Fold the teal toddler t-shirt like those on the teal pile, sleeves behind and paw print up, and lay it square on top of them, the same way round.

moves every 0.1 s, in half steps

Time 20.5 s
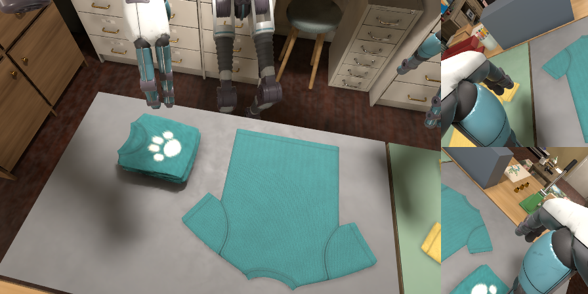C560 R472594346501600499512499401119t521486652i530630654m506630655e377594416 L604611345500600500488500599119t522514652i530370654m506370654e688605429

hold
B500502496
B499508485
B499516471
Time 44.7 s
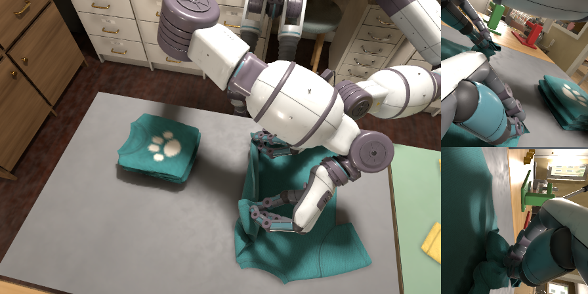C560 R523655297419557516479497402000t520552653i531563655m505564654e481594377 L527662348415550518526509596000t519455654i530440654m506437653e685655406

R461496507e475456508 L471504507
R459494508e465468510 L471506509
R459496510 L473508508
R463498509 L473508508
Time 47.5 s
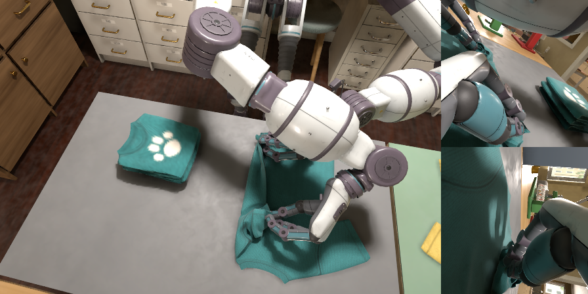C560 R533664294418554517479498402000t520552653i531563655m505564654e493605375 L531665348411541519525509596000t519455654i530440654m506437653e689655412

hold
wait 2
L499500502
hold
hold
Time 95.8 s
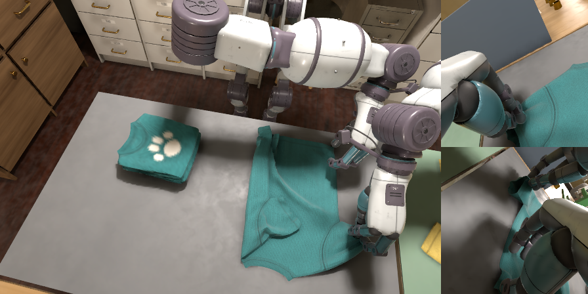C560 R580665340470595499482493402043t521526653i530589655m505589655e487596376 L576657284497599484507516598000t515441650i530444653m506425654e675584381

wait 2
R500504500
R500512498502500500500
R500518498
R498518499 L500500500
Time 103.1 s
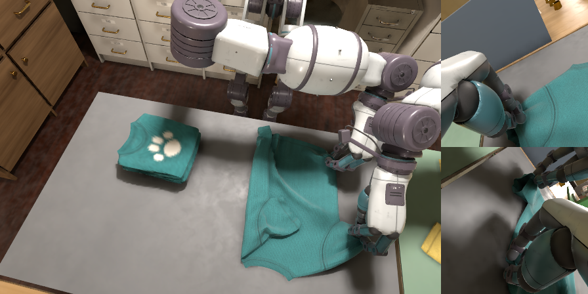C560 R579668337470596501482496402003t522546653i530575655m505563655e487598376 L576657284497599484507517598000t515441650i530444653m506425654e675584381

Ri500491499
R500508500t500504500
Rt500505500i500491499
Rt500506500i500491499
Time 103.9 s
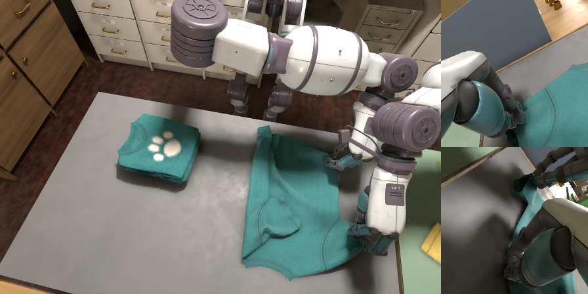C560 R579668336470596502482496402000t522549654i529567656m505562655e487598376 L576657284497599484507517598000t515441650i530444653m506425654e675584381

Rt504537483i499475488m502486493
hold
hold
Rm496486492
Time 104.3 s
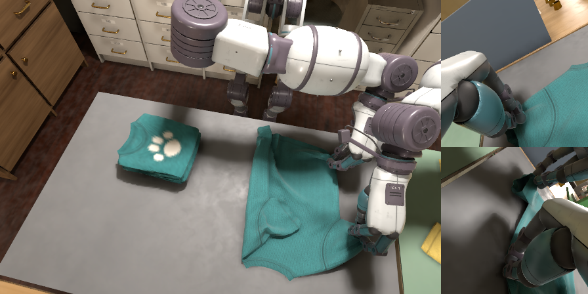C560 R579668336470596502482496402000t524549654i530566655m511563656e487598376 L576656284497599484507517598000t515441650i530444653m506425654e675584381

hold
R499506502501500496500 L500498500
R497500503499498486500 L494494501499500496500
R493494504499498478500 L490490502498500492500
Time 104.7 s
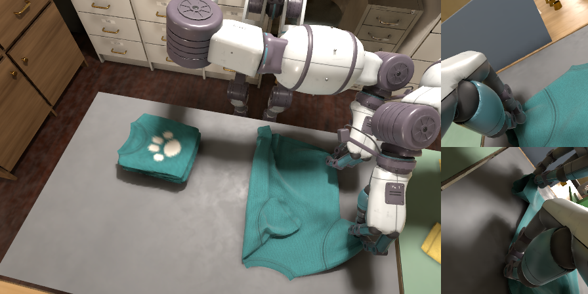C560 R579668337477597501482496402000t523550654i529567655m506560654e484598376 L576656284499599483507517598000t515441650i530444653m506425654e674584381

R491488504497498472500 L488488503498498490500
R491486504497498470500t503535484i499476489 L488488503500498490500
R491488504495500470500m501490494 L488488503500498490500
R488490503494500468500t503536484i498475489 L488488503500498490500
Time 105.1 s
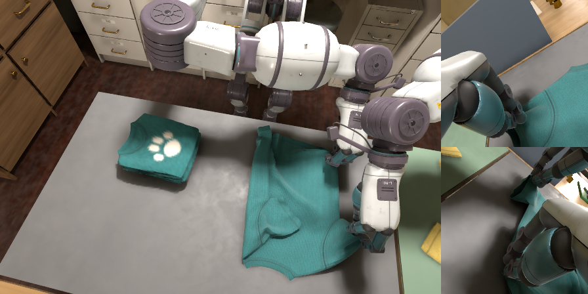C560 R578665338497600497482497402000t523551654i532565655m505559654e471602378 L573653285506598482507517598000t515441650i530444653m506425654e671581379

R486490503496500466500m502490494 L488490503500500490500
R484490504496498464500t503531486i497480491m502491496 L487490505502500489500e479478491
R485490506495498462500t503534484i496480490m502489494 L487490505502500489500
R485492508494500466500 L486488503500502492500t507490497i499507497m500503499
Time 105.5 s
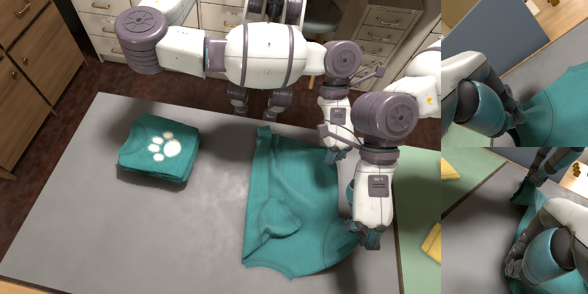C560 R576663338520598494483498402000t521552653i527563654m505561655e455609383 L571651286512598483508516598000t515441650i530444653m506425654e666578377

R491496504i501478490 Lt507491497i499506497
R500500500501500494500t504532485i498480490m502489494
Rt502526489i497484493m502491495
R500502500500500500500t502519493i498488495m501493497
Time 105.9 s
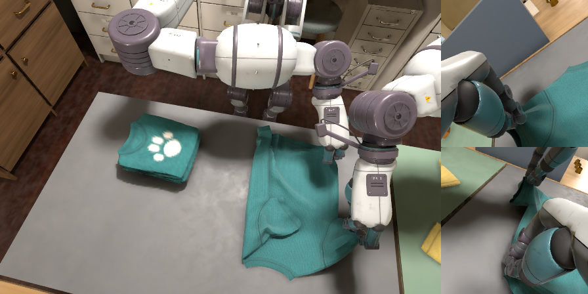C560 R576662339528596493482498402000t522552653i529564655m506561655e450612385 L571650286514598483509516598000t515441651i530445652m506426653e665577376

Rt501516494i500490496m501494497
hold
hold
hold
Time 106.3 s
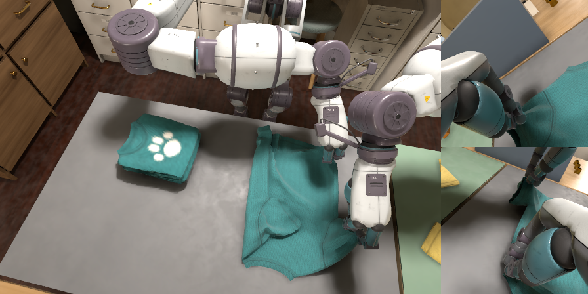C560 R575662339528596493482498402000t523552653i530564655m506561655e450612385 L571650286514598483509516598000t515442651i530445652m506426653e665577376

L504502499
hold
hold
hold
hold
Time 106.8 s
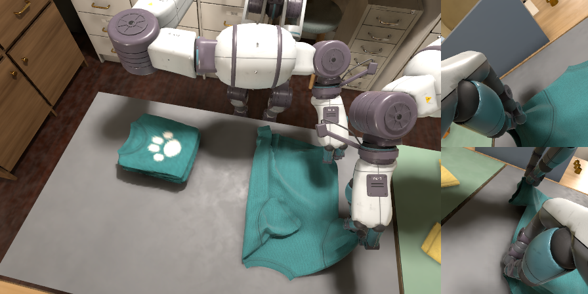C560 R575662339528596493482498402000t523552653i530564655m506561655e450612385 L571651286514598483509516598000t515442651i530445652m506426653e666577377

R494496501497500486500 L491492504500498490500
R489494505495500470500 L479486507500498482500
R481494507493500463500t501518493i499488495 L467482508499498478500t508489496i499506497m500503499
R481494505494500465500t501521492i499486494m501492496 L468484506499498478500t508485494i498508496m500504498
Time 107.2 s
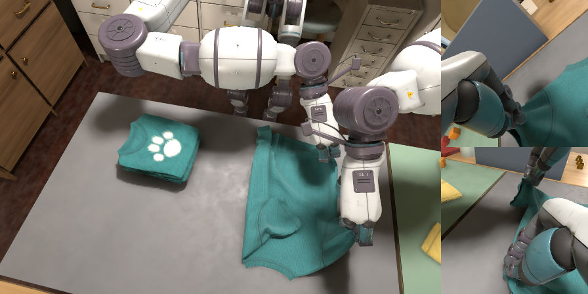C560 R574661339546588489482498402000t523552653i531564655m506561655e441619390 L567648287526595482510516598000t515441651i530445652m506426653e659574373

R483496506494500466500t502525490i498484493m501491495 L473486507499498478500t509482493i498510495m500505498e443470479
R485498508494500466500t501523490 L475490506499500480500t508488496i499506497m500503499e444470481
R483500506494500466500t501525490 L473492507499500480500t508489497
R483502506492500467500t502528488i500481492m500490495 L471496507499500480500t507492497i497502499m500501499
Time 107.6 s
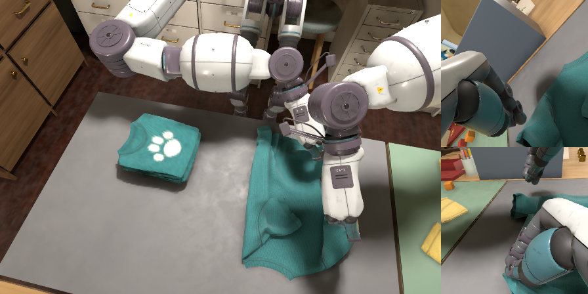C560 R571659340565575486481498402000t522552653i528564655m506561655e430630400 L562646289539590482512515598000t515439650i530446652m506427653e648569369

R483504506492500467500t503531486i500479491m500489494 L471498507499498480500t507490496i498506497m500502499
R485504506494500466500t503534484i500477489m501488493 L471496507499498480500t508487495i499509496m501504498
R483504506494500468500 L471496507500500482500t509484493i499509495m501506498
R483504508493500471500 L471498507500500482500t510481491i500509494m501507497e443486487
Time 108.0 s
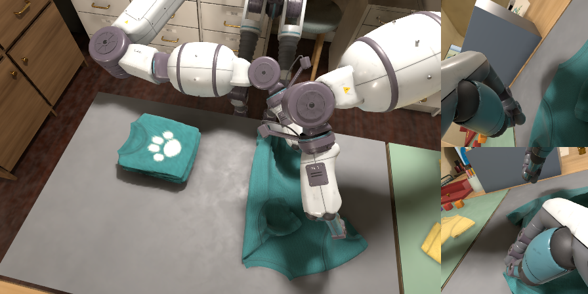C560 R568659342580558483481497402000t522553653i529564655m505560654e422642411 L557645290551584482513514598000t514438649i528446652m506426653e636566366

R483504508494500475500 L473500507500500482500t510479490i500511493m501508497e444486489
R485504506495500479500 L471500507500500484500t509480490i500509494m500507497e444490489
R487504505496500482500e490552544 L471502507501500485500t507488494i500503498m500505498e446492490
R489506505497500486500t504530486i500479490m502490494e498562544 L471508507501500485500t507495498i502499501m500502499
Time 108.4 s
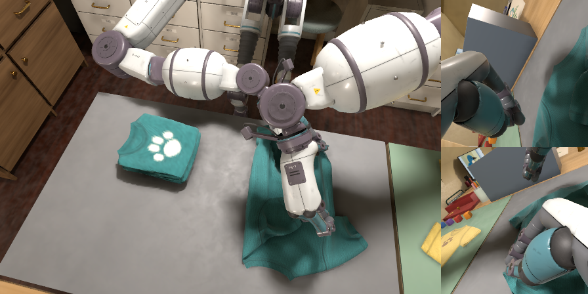C560 R566659343587545481480497402000t522553653i529564655m505560654e418653420 L551645291561577482514512598000t515437648i530447650m505425653e625564364

R489506505497500488500t504533484i500477489m502489494e504566544 L470514505503500485500t506502500i503495503m500500501
R489506505498500490500t503530486i500479490m502490494e506564544 L470518505503500487500t503509503i502491505m500498501
R489508505498500492500t503528487i499480491e508556541 L470518505501500487500i502492504m500498501
R491510504498500492500t503525489i500482492m501491495e506546535 L471520507500502490500
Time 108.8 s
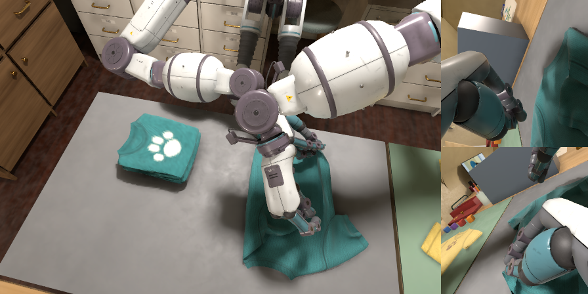C560 R563660344590540481480497402000t523553653i534563655m506561655e419665429 L545648293568571483516509598000t516442650i532440654m505423655e614565361

R491508504t501522491i498484493m500492495e503532528 L471520507500502492500i502496501
R490508502499500496500t500515495i494491497m500494497e499522523 L473522507500500492500t502503501m500501500
R491508504t500514495i496490496e501518520 L472522505500500492500
R490508502e501518520 L472522505499500494500
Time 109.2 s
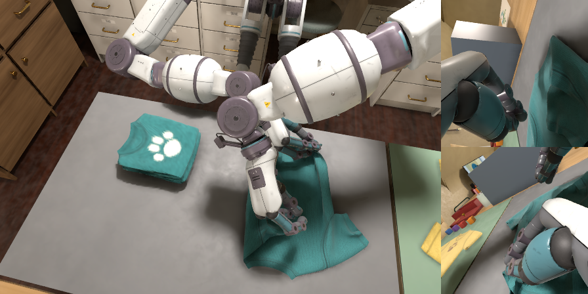C560 R561662345591538481480496402000t522553653i531565655m505561655e419670434 L539652294572567482516508598000t516444650i533442654m505424655e605567360

R491508504t501515494e503518520 L473522507499500496500
R493506504i498488495e502518518 L475522506499500496500
R493508504e504520518 L477522506499500496500
R492508502e504520518 L474522504499500496500t502501500
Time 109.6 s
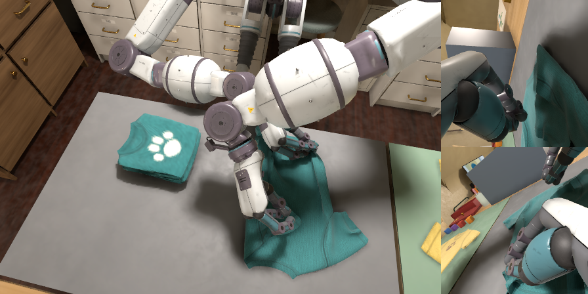C560 R559663345591538480480496402000t522553653i530565655m505561655e420674438 L534657295574565482516508598000t516444650i533442654m505424655e598570359

R492508502e504518518 L474524504
R493508504e504516518 L476522504
R494506501 L486514503
hold
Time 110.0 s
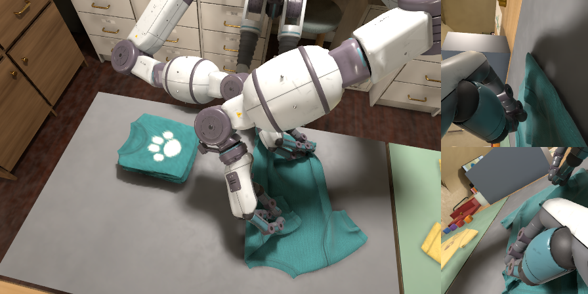C560 R558665345591537480480497402000t522553653i530565655m505561655e420677441 L530661296574564482516508598000t516445650i532442653m505424655e593573358

hold
Li502495502
L502498500t501502500i502493502
L512484499499500506500t501509502i503489504m500497500
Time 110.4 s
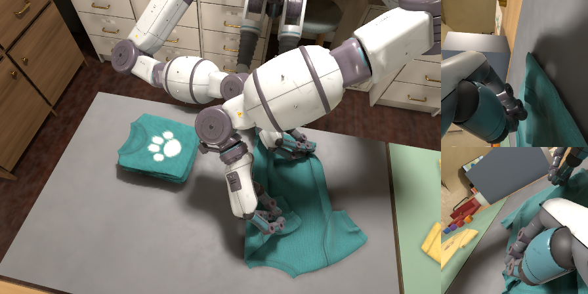C560 R558665345591537480480496402000t522553653i530565655m505561655e420677441 L531660296574565482517508598000t516446650i533439654m505424655e593573358

L524468498499500513500t501521502i501478503m500491500
L532462496499498515500t501527502i500472502m500487500
R502500501 L536466496500496516500t502522501
L536472496502496518500t502512500i499485499
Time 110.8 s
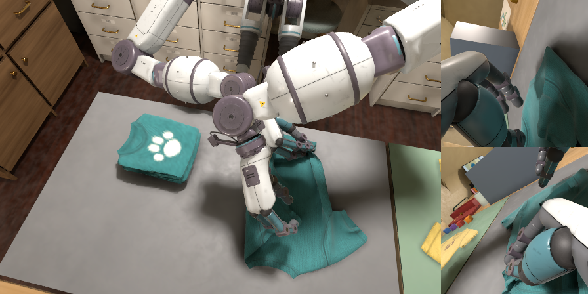C560 R558665346591537480480496402000t522553653i530565655m505561655e420677441 L537653295566573483514511598041t518473652i534412657m505411655e604570359

L540474495502496518500t502504500i498496498e570484510
L542480494501496520500e566486511
L544486494501496522500t501500501i498501499
L548492493502496524500
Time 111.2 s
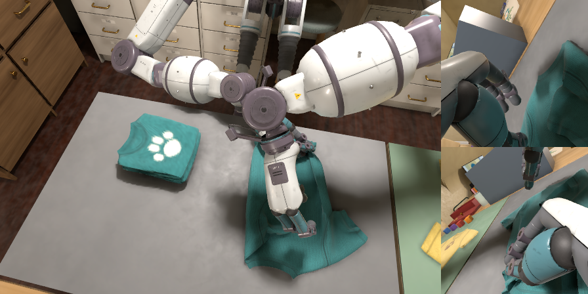C560 R558665346591537480480496402000t522553653i530565655m505561655e420677441 L544650294557581484510512599045t519475652i532410655m505410655e619567361

L552498492502494524500i499500500
L557500490503492528500t501500500i499500500e589510520
L562500491503492530500t502500500
L564500491503492530500
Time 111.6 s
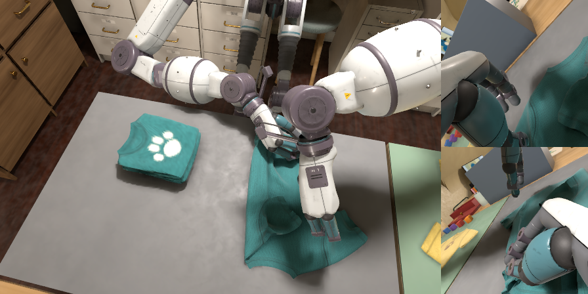C560 R558665346591537480480496402000t522553653i530565655m505561655e420677441 L557650292538592489502511599044t521474653i530410655m505410655e638570365

L564502491505490530500t501500500
L557502490505490528500e581522530
L552504492504492524500e571516530
L544504494503492522500e556514526
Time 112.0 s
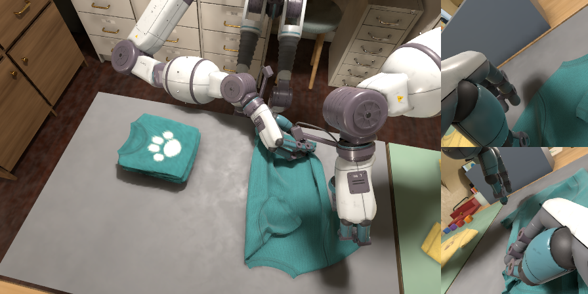C560 R558665345591537480480496402000t522553653i530565655m505561655e420677441 L567651291522597493495509600044t521474653i530410655m505410655e655575371

L540508495505492519500
L537514493504492518500
L537516493504492516500
L534520494503494514500
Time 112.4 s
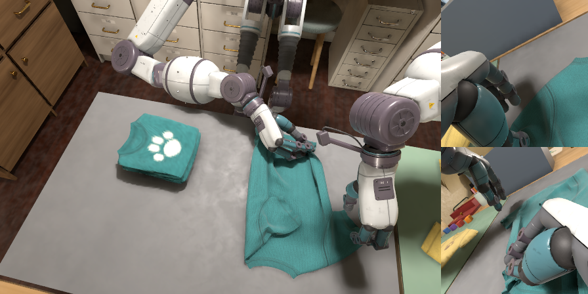C560 R558665345591537480480496402000t522553653i530565655m505561655e420677441 L575654290508600497488504599044t521474653i530410655m505410655e665579375

L530522495503494514500
L526524496501494512500
L520522497500494510500
L512516499501496506500
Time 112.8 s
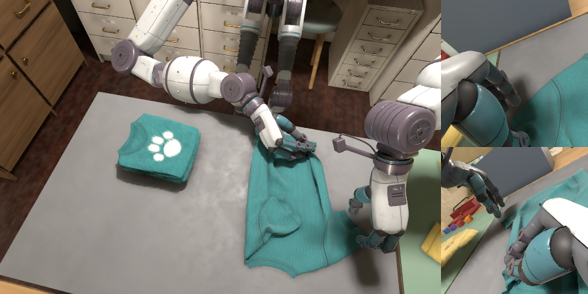C560 R558665346591537480480496402000t522553653i530565655m505561655e420677441 L580659289500600498484502599044t521474653i530410655m505410655e671584378

hold
hold
hold
hold
L500502500
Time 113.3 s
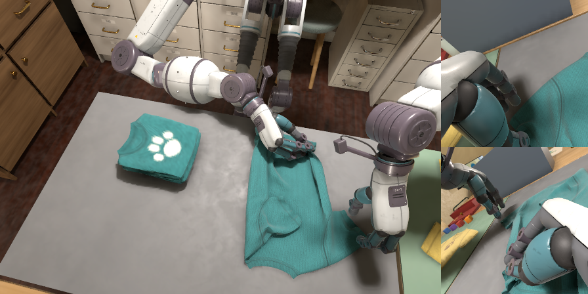C560 R558665346591537480480496402000t522553653i530565655m505561655e420677441 L580659289500600499483501599044t521474653i530410655m505410655e671584379

L500510500500496500500
L502520501500490500500
L502524501500488500500
L500526502500490500500
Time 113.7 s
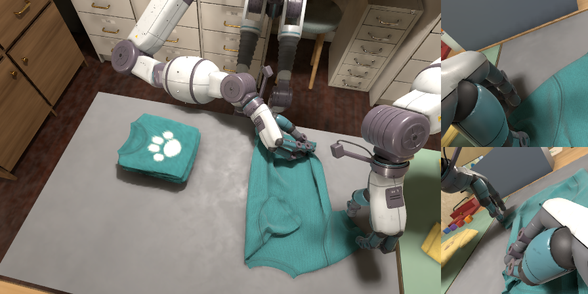C560 R558665346591537480480496402000t522553653i530565655m505561655e420677441 L580662289500600499479501598044t521474653i530410655m505410655e670586378

L501526504500490500500
L503526503500490500500
L502524501500490500500
L502524501500490500500
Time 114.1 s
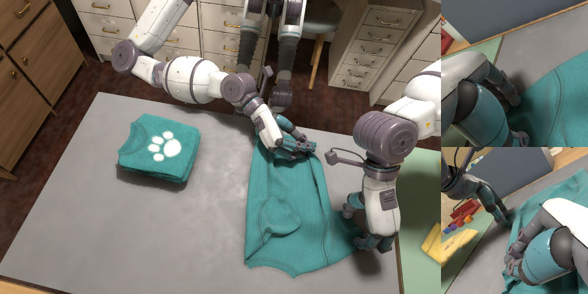C560 R558665346591537480480496402000t522553653i530565655m505561655e420677441 L580668290500600499471501596044t521474653i530410655m505410655e669588376

L500518502
L500514502502496500500
L500512502m501499500
L500510502502500500500i499500499
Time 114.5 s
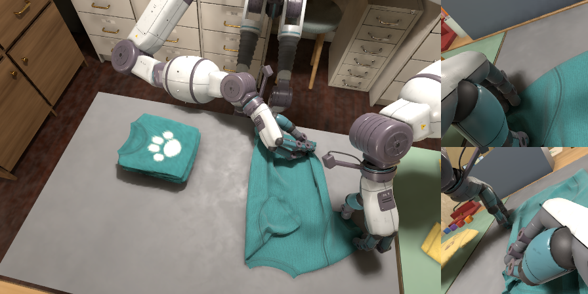C560 R558665346591537480480496402000t522553653i530565655m505561655e420677441 L580669290500600499467501595044t521474653i530410655m506410654e668589376

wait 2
L500508500
Lt501501501
Li500500501
Lm499499501
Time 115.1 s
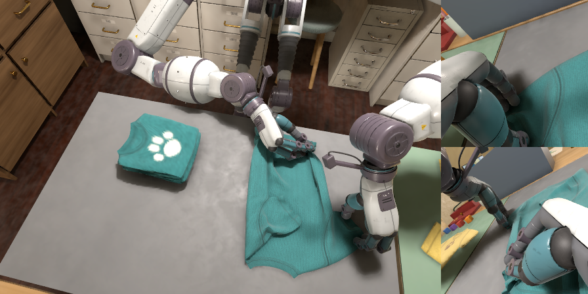C560 R558665346591537480480496402000t522553653i530565655m505561655e420677441 L580669290500600499468501595044t521473653i530410655m506410654e668589376

Lt501502501
hold
Lt501498500i500502500m500501500
Lt500495500i500506500m500505500
L502508500t500494500
L501508498t500494500i500506500m500505500
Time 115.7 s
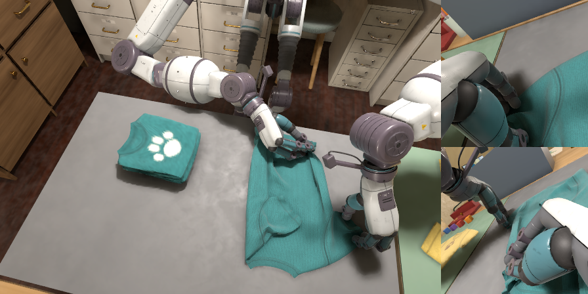C560 R558665346591537480480496402000t522553653i530565655m505561655e420677441 L581669290500600499468501595035t521470654i529415655m506414654e668589376

Lt500494500i500506500m500505500
Lt500494499i500506500m500505500
Lt501494499i500506500m500505500
L501508498t501494500i500506500m500505500
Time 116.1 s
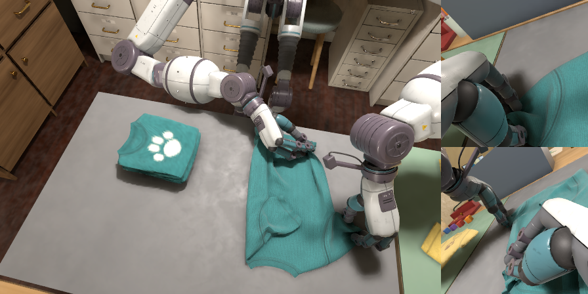C560 R558665346591537480480496402000t522553653i530565655m505561655e420677441 L581669289500600499467501595023t521464653i529421655m506420654e668589376

Li500507500m500505500
Lt500496500i500507499m500505500
L500508498t500494499i500507499m500505500
Lt500494500i500506500m500505500
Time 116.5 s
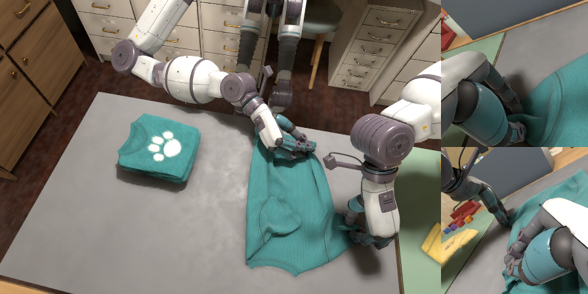C560 R558665346591537480480496402000t522553653i530565655m505561655e420677441 L581669289500600499468501595011t521460653i529430654m506426654e668589376

L501508498t500495500m500505500
Lt500495500i500505500m500505500
L501508498t500494499i500507499m500505500
Lt500493499m500505500
